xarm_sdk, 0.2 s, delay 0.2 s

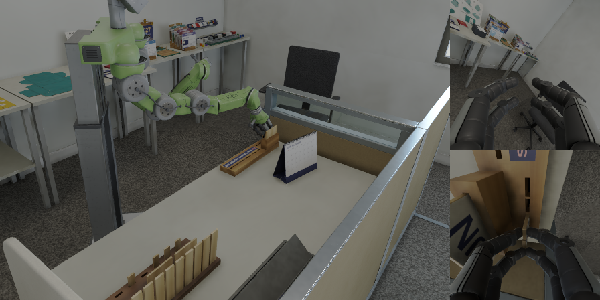R 730 106 73, 42 15 -89, -68 70 -21, 2, tips 18 -9 147, 18 10 147, -18 7 146, -18 -6 146. L 422 483 332, 11 98 -15, 82 0 58, 20, tips 19 18 147, 18 -18 147, -18 -18 147, -18 18 147. Base. Camera 229 -1612 939, 14 86 -48, 99 -14 4
right.set_servo_cartesian([729.5, 105.9, 72.6, -167.1, 23.4, -130.8])
right.set_gripper_position(16)
right.move_thumb(18.4, -8.5, 147.2)
right.move_index(18.4, 9.8, 146.7)
right.move_middle(-18.4, 6.9, 145.8)
right.move_ring(-18.4, -5.6, 146.0)
left.set_servo_cartesian([421.9, 482.8, 331.9, 104.5, -53.2, 162.0])
left.set_gripper_position(134)
left.move_thumb(18.6, 17.7, 146.6)
left.move_index(18.4, -18.2, 146.6)
left.move_middle(-18.4, -18.0, 146.9)
left.move_ring(-18.4, 18.1, 147.1)
base.move(0.0, 0.0, 0.0)

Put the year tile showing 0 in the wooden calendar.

right.set_servo_cartesian([721.0, 115.0, 93.7, -161.9, 22.7, -128.7])
right.set_gripper_position(68)
right.move_thumb(18.4, -13.3, 146.6)
right.move_index(18.4, 14.7, 146.8)
right.move_middle(-18.4, 10.7, 146.0)
right.move_ring(-18.4, -10.0, 146.1)
left.set_servo_cartesian([422.4, 483.0, 331.6, 104.5, -53.2, 162.0])
left.move_index(18.4, -18.4, 146.4)
left.move_middle(-18.4, -18.5, 147.3)
left.move_ring(-18.4, 18.6, 147.5)
